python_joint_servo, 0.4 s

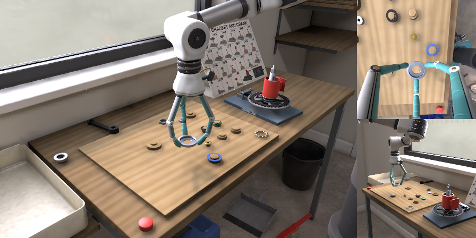R joints 60 61 -83 107 -110 77 105, 414 -246 80, 0 0 -100, -55 83 0, 51, tips 0 -32 199, 28 16 199, -28 16 199. Torso joints 502. Base. Camera 168 462 532, 32 -83 -46, -93 -36 0
arm.servo_j([1.048, 1.058, -1.443, 1.874, -1.923, 1.337, 1.829])
arm.gripper.move(0.051)
arm.move_thumb(0.000, -0.032, 0.199)
arm.move_index(0.028, 0.016, 0.199)
arm.move_middle(-0.028, 0.016, 0.199)
torso.move(0.502)
base.move(0.000, 0.000, 0.000)

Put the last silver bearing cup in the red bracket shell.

arm.servo_j([1.074, 1.308, -1.381, 1.887, -1.790, 1.338, 1.579])
arm.gripper.move(0.036)
arm.move_thumb(0.000, -0.023, 0.197)
arm.move_index(0.015, 0.009, 0.196)
arm.move_middle(-0.015, 0.009, 0.196)
